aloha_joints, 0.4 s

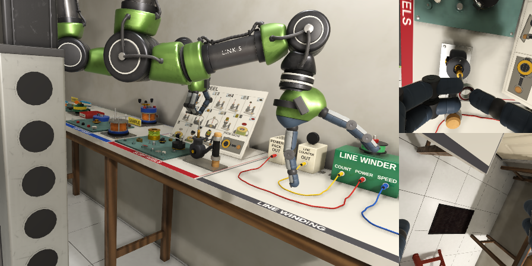R joints 61 -12 118 -8 -111 -2, 235 -555 185, 19 -55 -82, 46 -68 56, 126, tips 0 -75 146, 12 74 147, -12 74 147. L joints -37 -2 104 -33 -66 -137, 479 11 170, 14 4 -99, 99 5 14, 6, tips 0 12 129, 12 -11 130, -12 -11 131. Torso joints 789. Base. Camera -327 -747 338, 72 67 -21, 69 -72 7
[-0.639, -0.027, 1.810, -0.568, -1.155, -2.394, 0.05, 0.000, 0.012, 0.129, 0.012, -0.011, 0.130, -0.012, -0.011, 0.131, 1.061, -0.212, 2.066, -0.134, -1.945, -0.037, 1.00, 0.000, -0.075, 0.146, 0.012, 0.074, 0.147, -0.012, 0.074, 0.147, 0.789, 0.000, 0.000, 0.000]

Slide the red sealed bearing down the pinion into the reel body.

[-0.644, -0.022, 1.777, -0.568, -1.128, -2.382, 0.00, 0.000, 0.005, 0.125, 0.012, -0.005, 0.127, -0.012, -0.005, 0.127, 1.062, -0.212, 2.066, -0.134, -1.945, -0.037, 1.00, 0.000, -0.075, 0.146, 0.012, 0.074, 0.147, -0.012, 0.074, 0.147, 0.789, 0.000, 0.000, 0.000]
